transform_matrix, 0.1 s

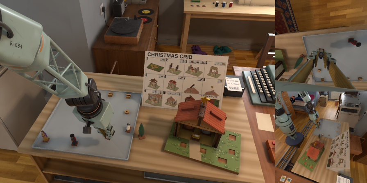R 761 -39 93, 27 -7 -96, 24 97 0, 19. Base. Camera 185 -286 888, 73 13 -67, 16 -99 -2
matrix: -0.932 0.239 0.271 0.761 0.229 0.971 -0.069 -0.039 -0.280 -0.002 -0.960 0.093; gripper: 0.019
base: 0.000 0.000 0.000

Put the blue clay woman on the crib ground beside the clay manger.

matrix: -0.932 0.231 0.280 0.755 0.214 0.973 -0.089 -0.088 -0.293 -0.023 -0.956 0.101; gripper: 0.000
